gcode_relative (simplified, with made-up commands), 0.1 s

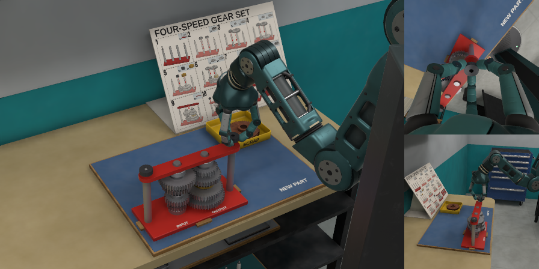R 362 270 185, 0 0 -100, -83 -56 0, 24, tips 0 -20 152, 17 10 151, -18 11 152. Base. Camera -778 336 989, 82 0 -58, 2 -100 2

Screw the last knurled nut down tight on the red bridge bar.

G91 G1 X-0.1 Y-0.1 Z-2.0 A0.0 B0.0 C0.0 S8.3
M100 (thumb) 0.0 1.9 -0.9
M100 (index) -1.0 0.0 -1.0
M100 (middle) 1.0 -1.0 -0.9
